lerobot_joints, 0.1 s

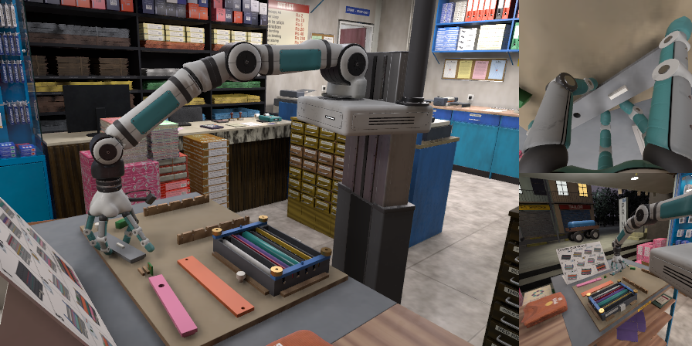R joints -9 84 42 0 53 -23, 759 111 29, 1 0 -100, 85 53 0, 50, tips 0 -33 147, 109 -35 132, 19 26 147, -19 27 147, -113 -36 129. Torso joints 886. Base. Camera 689 1080 485, -30 -91 -27, -95 31 2
{"j1.pos": -9.1, "j2.pos": 84.0, "j3.pos": 42.5, "j4.pos": -0.3, "j5.pos": 53.1, "j6.pos": -23.0, "grip.pos": 31, "thumb_x.pos": 0.0, "thumb_y.pos": -33.2, "thumb_z.pos": 147.1, "index_x.pos": 109.5, "index_y.pos": -35.5, "index_z.pos": 132.3, "middle_x.pos": 19.2, "middle_y.pos": 26.3, "middle_z.pos": 146.9, "ring_x.pos": -19.1, "ring_y.pos": 26.6, "ring_z.pos": 146.8, "little_x.pos": -112.7, "little_y.pos": -36.5, "little_z.pos": 129.2, "t1.pos": 885.8, "forward.pos": 0.0, "left.pos": 0.0, "turn_left.pos": 0.0}

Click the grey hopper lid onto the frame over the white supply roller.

{"j1.pos": -9.1, "j2.pos": 84.0, "j3.pos": 42.5, "j4.pos": -0.3, "j5.pos": 53.1, "j6.pos": -23.0, "grip.pos": 20, "thumb_x.pos": 0.0, "thumb_y.pos": -28.6, "thumb_z.pos": 147.1, "index_x.pos": 113.6, "index_y.pos": -36.7, "index_z.pos": 128.1, "middle_x.pos": 16.9, "middle_y.pos": 22.4, "middle_z.pos": 146.9, "ring_x.pos": -16.8, "ring_y.pos": 23.5, "ring_z.pos": 146.8, "little_x.pos": -112.8, "little_y.pos": -36.2, "little_z.pos": 129.1, "t1.pos": 885.8, "forward.pos": 0.0, "left.pos": 0.0, "turn_left.pos": 0.0}
